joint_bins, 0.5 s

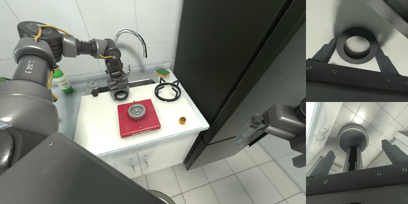R joints 129 27 -92 135 -75 36 -157, 356 -153 272, 0 0 -100, 0 -100 0, 110. L joints 108 53 -128 89 -67 11 8, 521 483 39, -1 1 -100, 89 -45 -1, 90. Torso joints 746. Base. Head 28 47. Camera 122 39 562, 61 32 -73, 47 -88 0

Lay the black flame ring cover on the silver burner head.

128 127 128 127 128 128 128 255 153 128 148 184 100 129 179 185 128 128 128 128 128 128
